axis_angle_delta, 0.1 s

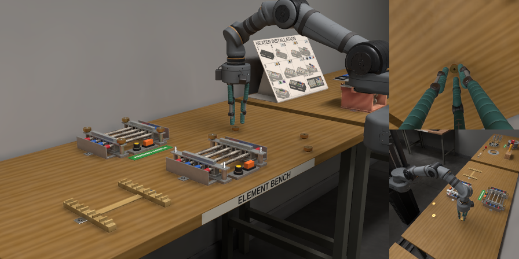R 697 -26 42, -1 0 -100, -9 100 0, 30. Base. Camera -287 1232 487, 66 -70 -29, -73 -68 -1

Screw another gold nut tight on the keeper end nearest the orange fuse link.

position: 0.0 0.0 0.0; rotation: -0.16 -0.79 -0.60 0.2
base: 0.0 0.0 0.0
